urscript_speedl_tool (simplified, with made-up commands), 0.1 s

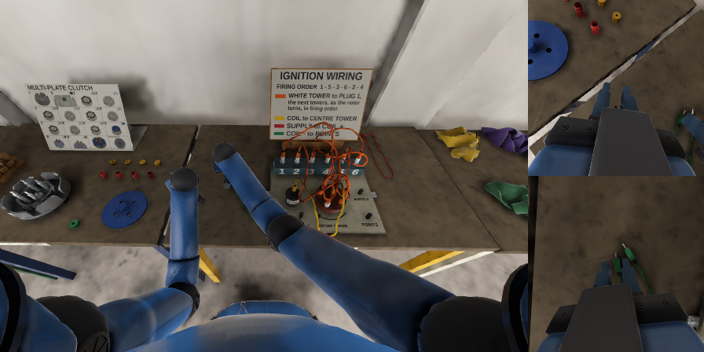R -157 669 558, -13 89 44, 96 0 28, 23. L -325 630 461, -43 74 51, 76 0 65, 23. Base. Head 0 52. Camera 710, 0 79 62, 100 0 0

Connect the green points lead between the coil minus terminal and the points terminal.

right: speedl(in_tool([-0.034, -0.005, 0.074, 0.00, 0.00, 0.00]), a=5)
right: rq_move(191)
left: speedl(in_tool([0.000, 0.000, 0.000, 0.00, 0.00, 0.00]), a=5)
left: rq_move(192)
set_base([0.000, 0.000, 0.00])
set_head([0.00, 0.00])
